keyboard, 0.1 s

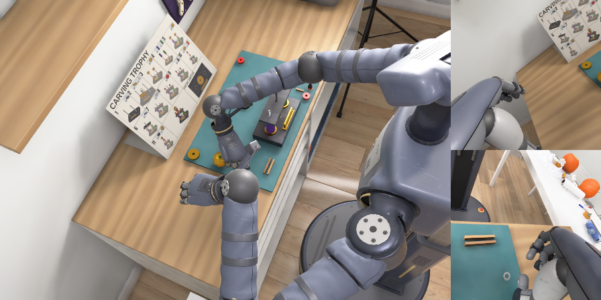R -114 1235 589, 1 100 -2, 42 -2 -91, 14, tips 17 27 107, 17 67 108, 6 44 74, -10 40 66, -22 39 60. L -161 952 361, 0 100 0, 91 0 -42, 96, tips 15 12 123, 21 -106 124, 4 -106 125, -13 -107 122, -28 -104 102. Base. Camera 2114, -12 88 45, 99 13 0

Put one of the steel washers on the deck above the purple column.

R> a1 f8 s1
